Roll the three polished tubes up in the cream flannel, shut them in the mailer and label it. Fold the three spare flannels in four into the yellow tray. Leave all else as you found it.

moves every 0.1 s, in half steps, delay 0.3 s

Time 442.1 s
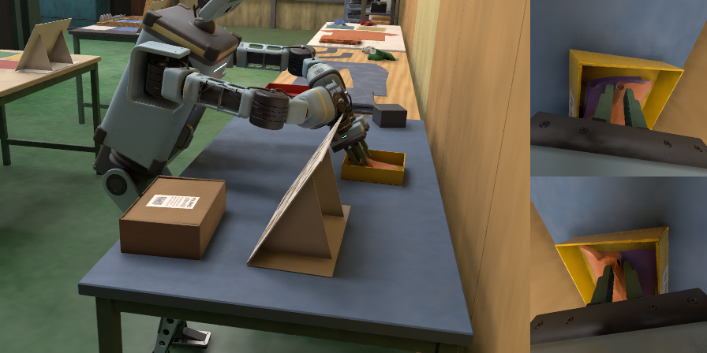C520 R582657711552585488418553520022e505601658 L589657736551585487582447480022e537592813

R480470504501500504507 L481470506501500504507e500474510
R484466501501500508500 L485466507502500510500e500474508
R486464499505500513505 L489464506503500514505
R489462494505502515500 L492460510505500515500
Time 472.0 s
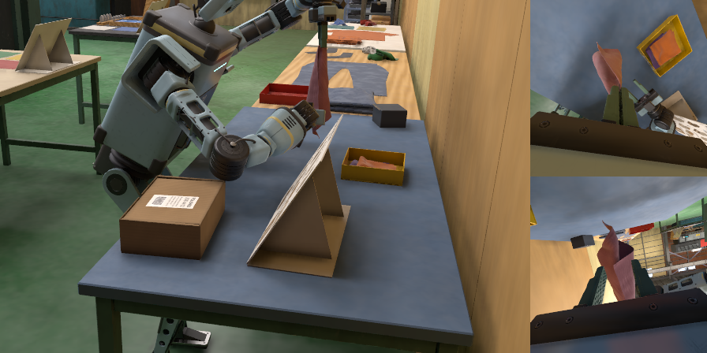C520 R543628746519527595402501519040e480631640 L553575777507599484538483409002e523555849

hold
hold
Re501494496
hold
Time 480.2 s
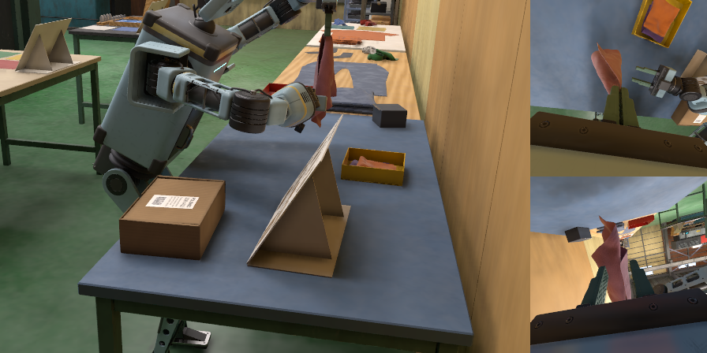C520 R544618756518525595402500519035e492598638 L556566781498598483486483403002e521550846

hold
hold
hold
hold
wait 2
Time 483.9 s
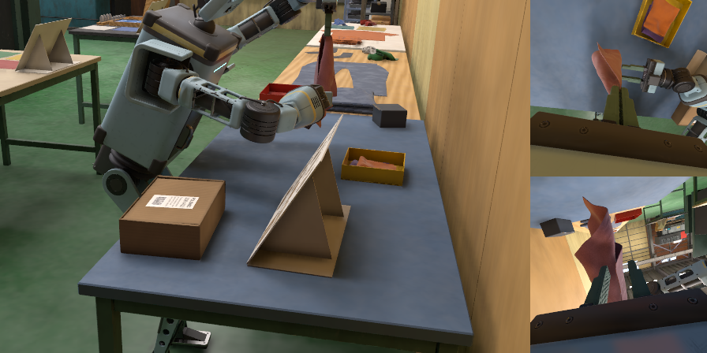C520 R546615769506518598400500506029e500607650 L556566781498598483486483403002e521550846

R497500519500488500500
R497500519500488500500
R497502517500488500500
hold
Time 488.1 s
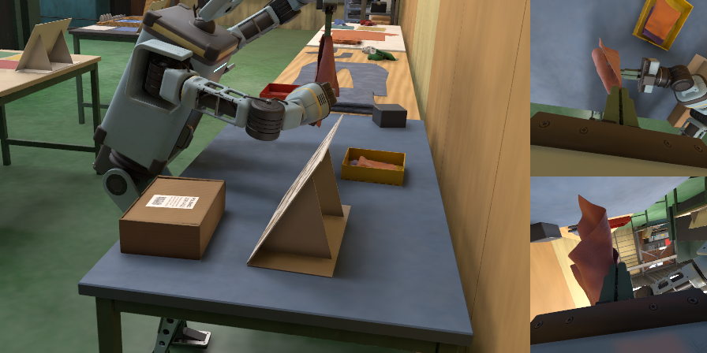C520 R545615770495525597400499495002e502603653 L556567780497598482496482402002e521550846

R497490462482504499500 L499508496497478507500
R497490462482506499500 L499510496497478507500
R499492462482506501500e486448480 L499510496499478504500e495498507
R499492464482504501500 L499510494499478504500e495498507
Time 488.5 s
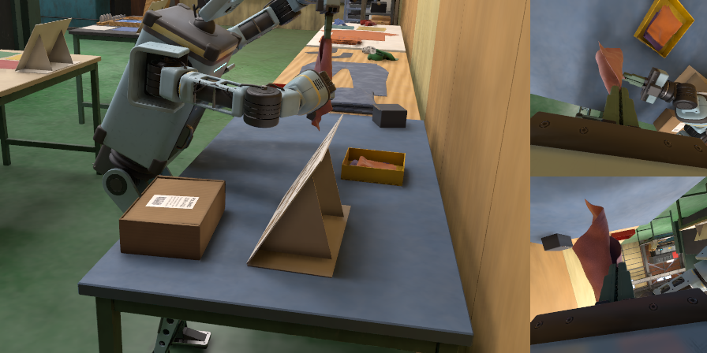C520 R545613762499538592400500499002e500593647 L556568780496598480513480403002e521551848

R499490464482504499500 L497510494497480507500e497500507
R500492465482506499500 L499510494497480507500
R500490465482506501500 L499510496497478507500
R500490465482504501500 L499512494497478507500
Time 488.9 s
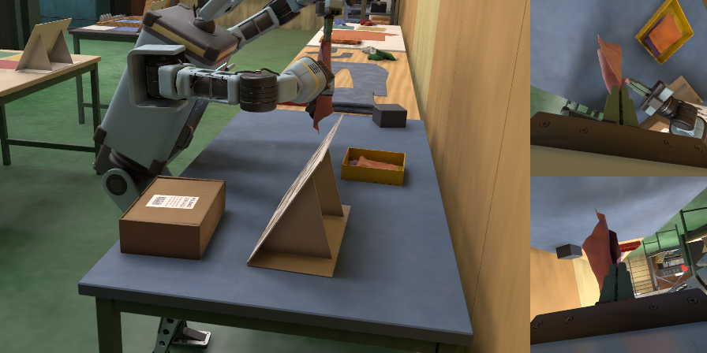C520 R544611753502551586400500503002e496582643 L556571779496597478530480407002e521551849

R500490467482502501500 L499512492499480506500
R500492467482502501500 L500512492499480506500
R502492467482504501500 L500514490497480507500
R502490467482504501500e487464498 L500514490497478507500
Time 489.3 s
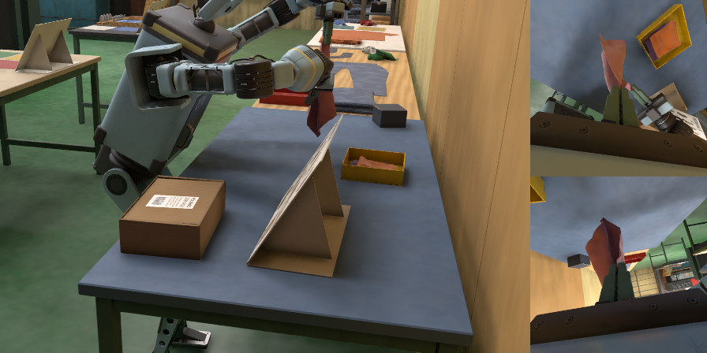C520 R544609746505562578400500506002e494575641 L555573777495597475545480413002e521552850

R500490469482504501500e488462500 L502514489497478507500
R500490469484504503500 L500514488497480507500
R500490469484504503500 L500514488497480507500
R502490469482502501500 L501514486497480507500e500498500
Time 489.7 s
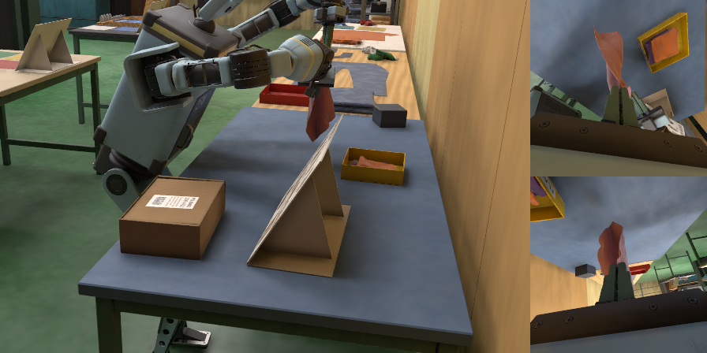C520 R544607738506572569400500509002e491567640 L556576775494596472560481422002e521554850

R502490469482502501500 L501516486498480509500
R503490471482504501500 L502516487498478509500
R503492471482504501500 L502520487497478507500
R503490471482504501500 L501518486497480507500
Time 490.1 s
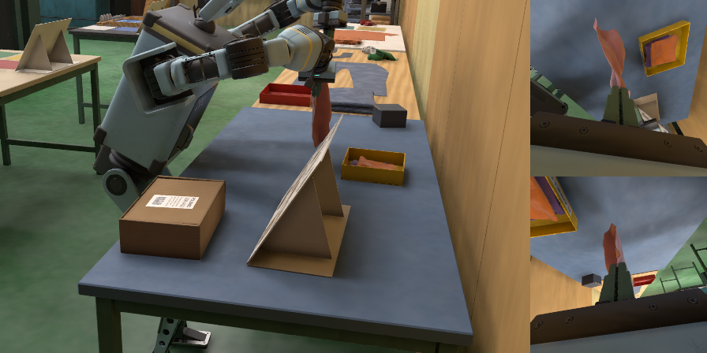C520 R544604731506580559401500511002e489562641 L556579772493595469572483433002e522554850

R503488471482504501500 L501518486497480507500
R503490471482502503500 L501520486498480509500
R503490471480502504500e497472515 L503522485498480509500
R503490473480504504500 L503524483498480509500
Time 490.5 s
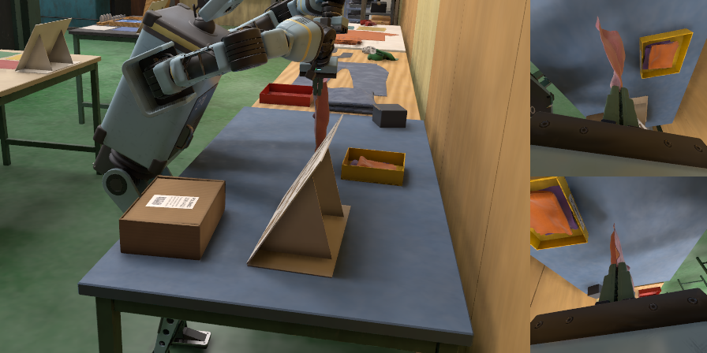C520 R545602725507588547401500514002e488557642 L556583769493594466583487446002e523556850

R505488473482504503500 L501524484498480509500
R505490473482502503500 L503524481498480509500e502502498
R505490473480502502500 L503526481498480509500
R505488475480504502500 L503526481496480509500
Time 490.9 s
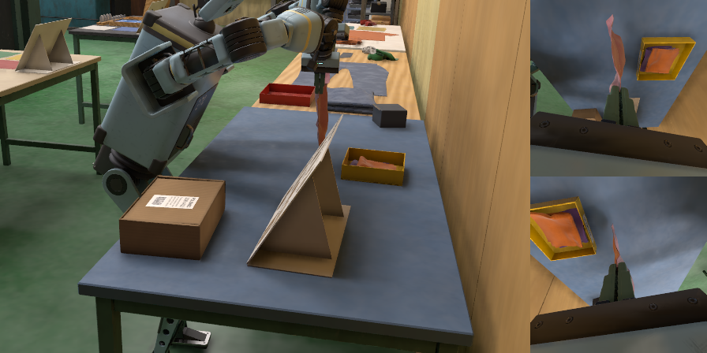C520 R545600719505594534401500516002e488552645 L557588766493593463591491460002e524558850

R505488475480504504500 L503528481496480509500
R506490477482502503500 L503526483498482509500
R503494485490502502500 L502516489499488506500
R501498494
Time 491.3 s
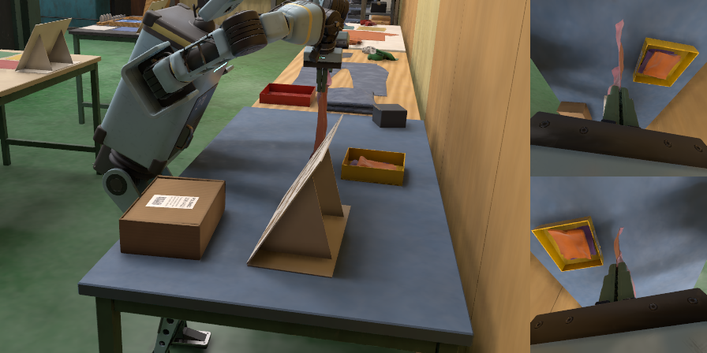C520 R547597713504598520402500518002e488548649 L557594761492591460597497475002e525559849

hold
hold
hold
hold
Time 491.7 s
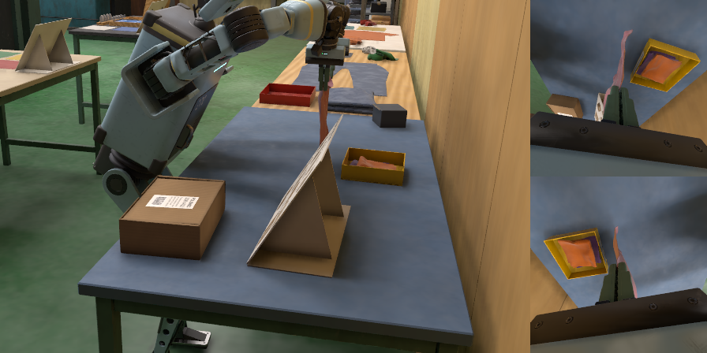C520 R547596710502599514402500519002e488547650 L558597759492591459598501482002e525560848

hold
hold
hold
hold
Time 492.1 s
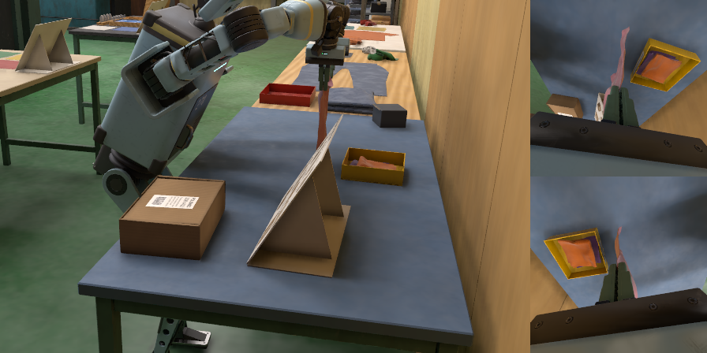C520 R547596710502599514402500519002e488548650 L558597759492591459598500481002e525560848

hold
hold
hold
hold
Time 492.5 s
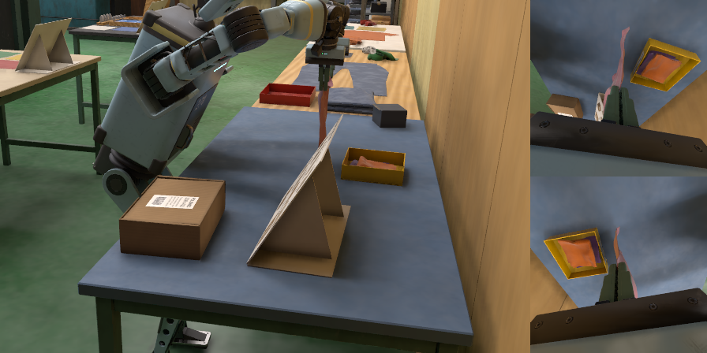C520 R547596710502599514402500519002e488548650 L558597759492591459598500481002e525560848

hold
hold
hold
hold
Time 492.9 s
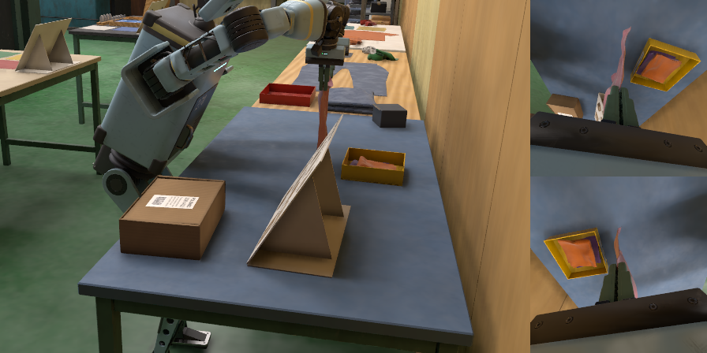C520 R547596710502599514402500519002e488548650 L558597759492591459598500481002e525560848

hold
hold
hold
hold
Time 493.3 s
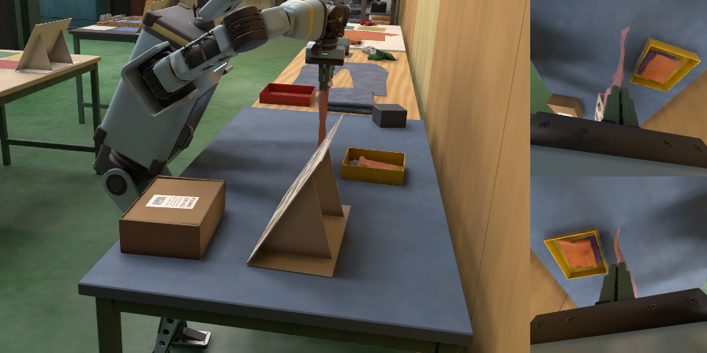C520 R547596710502599514402500519002e488548650 L558597759492591459598500481002e525560848

hold
hold
hold
hold
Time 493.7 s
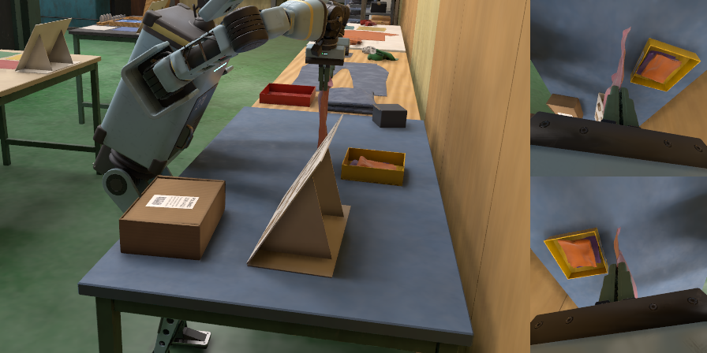C520 R547596710502599514402500519002e488548650 L558597759492591459598500481002e525560848

hold
hold
hold
R502500500 L502502500
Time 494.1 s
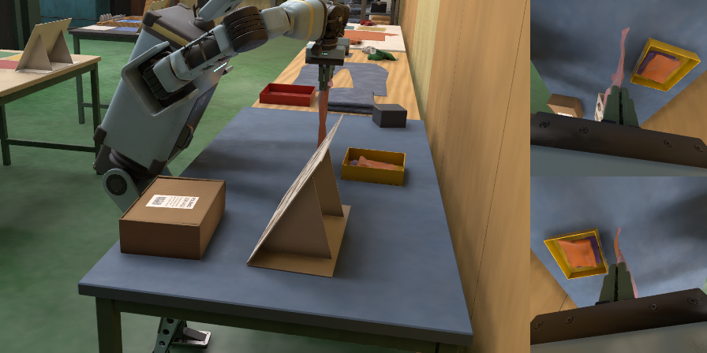C520 R547596710502599514402500519002e488548650 L558597759492591459598500481002e525560848

R509504496498500500500 L510504498502500500500
R517510495 L518508499504500499500
R521512494498500500500e508502511 L522510498504500499500
R521510494 L522510498504500499500
R521506494498500498500 L522510498506500499500
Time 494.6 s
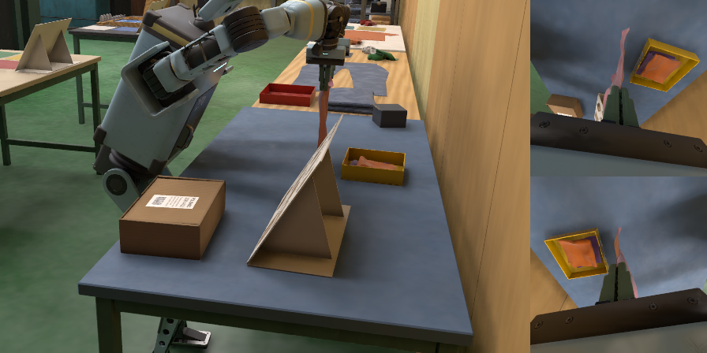C520 R548597710502599513402500518002e490548651 L559598759492591459598500481002e526560847

R521508492 L522510498e505496483
R521510492498500500500 L522510498504500497500
R521510494 L522510498506500497500
R521510494498502500500 L522512498
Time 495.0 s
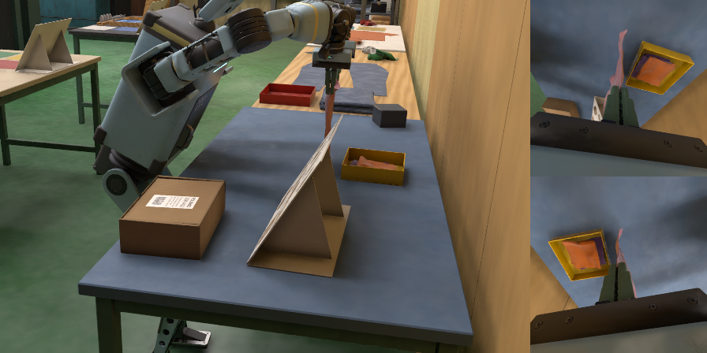C520 R553599708502599512402500518002e492549653 L564600759492592463598501481002e528560843

R519510494 L520510498504500499500
R511506496498500500500 L512504500
hold
hold
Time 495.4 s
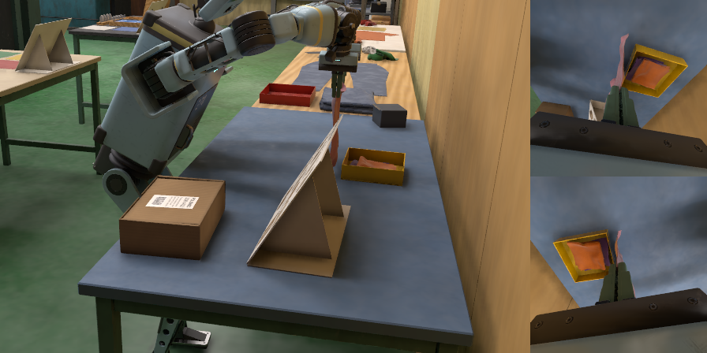C520 R558601707502599511402500519002e494551655 L569602759493594466598500481002e529561839

hold
L500500500
hold
hold
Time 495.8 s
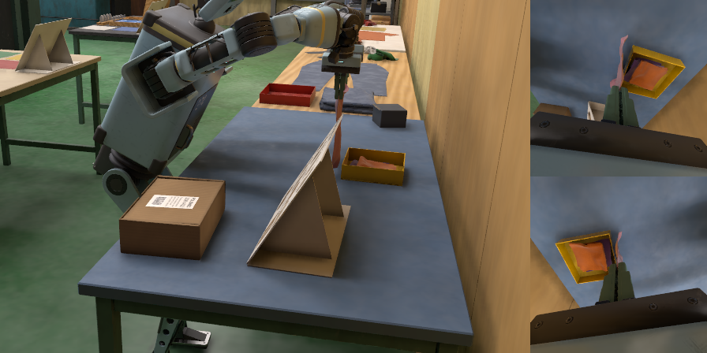C520 R559602706502599510402500519002e495551656 L570603759494594466598500481002e529561839

hold
hold
hold
hold
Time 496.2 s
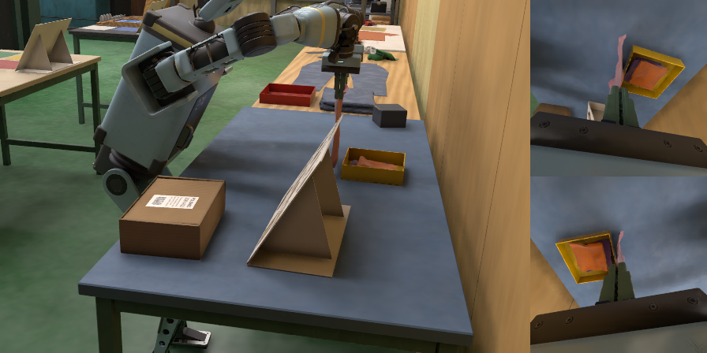C520 R559602706502599510402500519002e495551656 L570603758494594466598500481002e529561839

hold
hold
hold
hold
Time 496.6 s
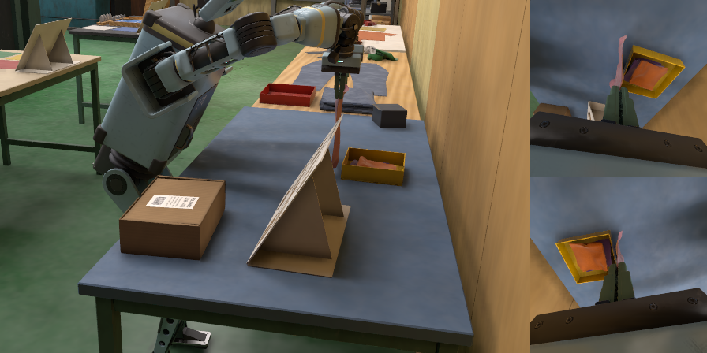C520 R559602706502599510402500519002e495551656 L570603759494594466598500481002e529561839

hold
hold
hold
R484518503499500494500 L485518505499500494500
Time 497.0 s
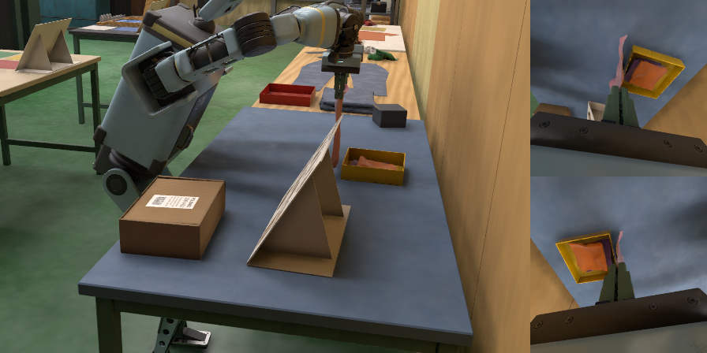C520 R559602706502599510402500519002e495551656 L570603759494594466598500481002e529561839

R469534506498500488500 L469534508498500490500
R459530508500500490500e474492468 L461532509498500490500
R459522508500500492500 L459522510499500492500e485498537
R459518508499500492500 L459516510499500492500e484494534
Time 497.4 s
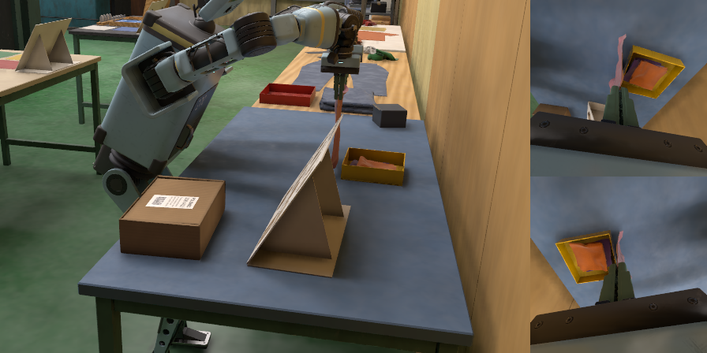C520 R557605707505599509402503518002e492551652 L568605759496594466598497481002e528562843

R457514508499500494500 L459514508499500492500e486498531
R457514508499500494500 L457516508499500494500e486500531
R457516508499500494500 L457516508499500494500e487500527
R457522508499500496500 L457522510e488502525
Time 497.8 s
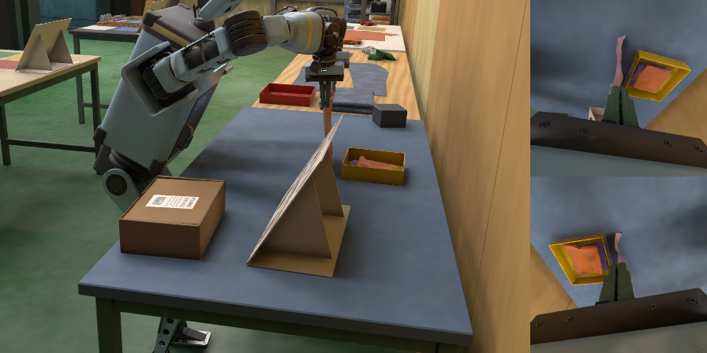C520 R547610708512599508402510518002e487549647 L559610761503594465598490481002e525562851

R457526508 L455526510e490504522
R457530508 L455532508e492506520
R455532508 L455534510
R455534508 L457534510
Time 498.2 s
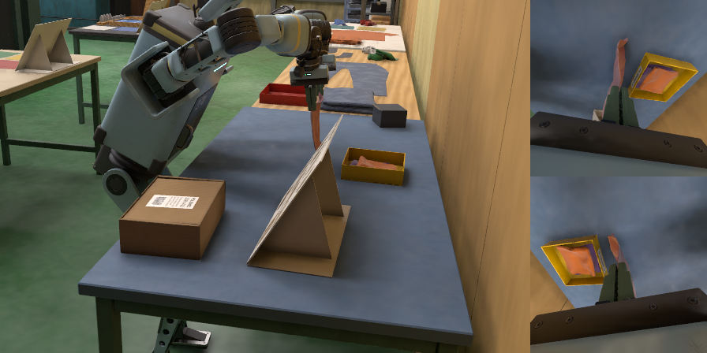C520 R538614710516598508403514518002e484548644 L549614763507593464597486481002e522562856

R457536508 L457536510
R459538508500500502500 L459538508501500504500
R459538508501500506500 L459538508501500506500
R461538507501500506500e504506501 L461538507501500506500e499508506
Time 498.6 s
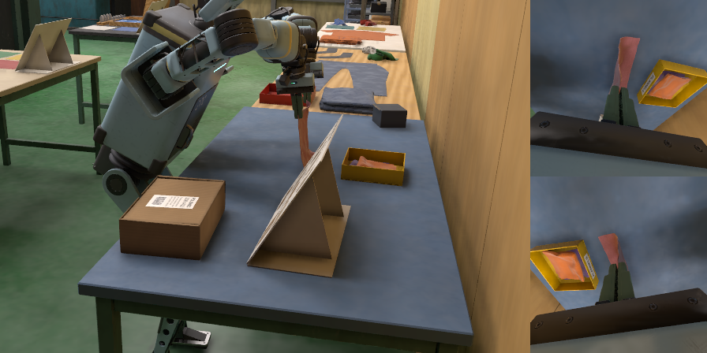C520 R528621712516598508403514518002e482549642 L539622765506593464597486481002e521564860

R463538507501500506500e507506503 L463540509501500506500
R461538507501500506500e509508502 L463538509501500506500
R461538507501500506500 L461538507501500506500
R461538507501500508500 L461538507501500508500
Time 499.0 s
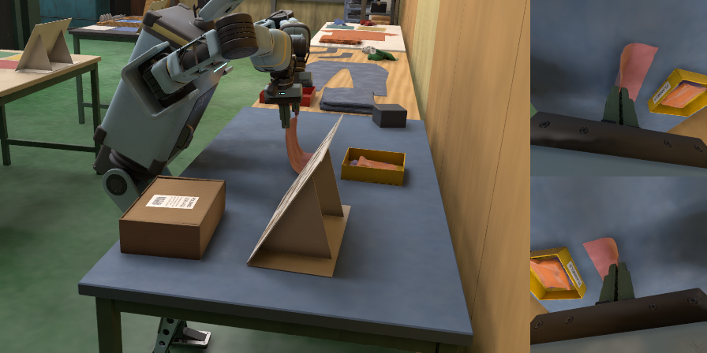C520 R519630714512599508402510518002e484551641 L530631766503594465598490481002e521567861

R465534507501500508500 L463534507502500510500
R478520504501502506500 L478518504
hold
R498500500 L500500500
